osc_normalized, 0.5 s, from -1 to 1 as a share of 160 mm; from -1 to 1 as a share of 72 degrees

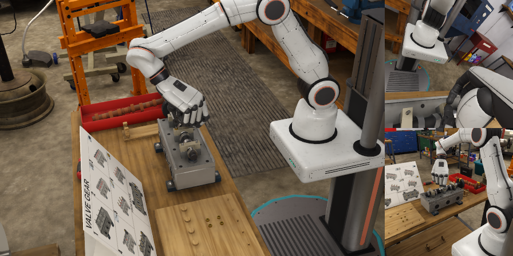R 517 1 151, 0 0 -100, -80 60 0, 0, tips 25 53 154, 27 78 157, 9 64 89, -15 61 79, -32 60 72. Base. Camera 758 1172 958, -17 -81 -56, -97 24 -5

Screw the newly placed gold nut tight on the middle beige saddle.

[-0.024, 0.000, 0.012, 0.005, -0.004, 0.718, 0.97, -0.001, -0.026, 0.003, -0.008, 0.040, 0.004, 0.000, -0.010, 0.047, -0.003, -0.010, 0.032, -0.001, -0.015, 0.026, 0.000, 0.000, 0.000]
